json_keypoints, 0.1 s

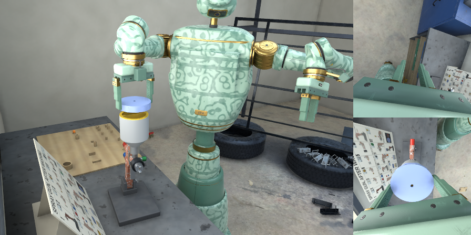R 588 -116 423, 1 1 -100, -85 53 0, 100. L 416 404 393, 34 0 -94, 72 -64 26, 34. Base. Camera 1327 259 708, -88 -28 -37, -32 95 4
{"right": {"points": [587.0, -116.9, 543.2, 638.8, -147.3, 423.3, 537.0, -84.1, 423.1]}, "left": {"points": [375.5, 404.0, 506.0, 435.4, 386.4, 400.1, 396.5, 420.9, 386.0]}, "base": [0.0, 0.0, 0.000]}

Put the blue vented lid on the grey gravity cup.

{"right": {"points": [591.5, -118.3, 525.7, 638.0, -146.0, 405.3, 544.6, -88.0, 406.1]}, "left": {"points": [375.5, 403.8, 506.0, 435.4, 386.2, 400.1, 396.5, 420.7, 386.0]}}
